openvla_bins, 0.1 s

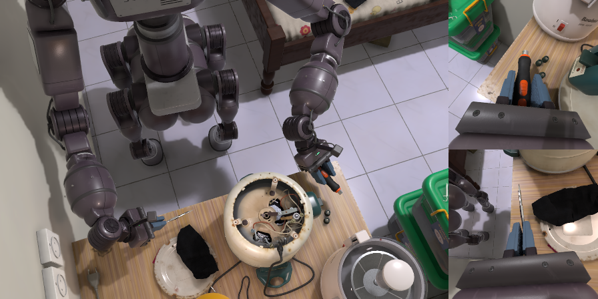R -187 211 1220, 68 -2 74, 43 82 -38, 4. L 298 78 1269, 51 79 33, -76 60 -26, 30. Camera 1281, -1 -39 -92

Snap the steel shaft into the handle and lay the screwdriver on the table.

134 124 128 124 130 119 0 114 120 130 127 128 140 0
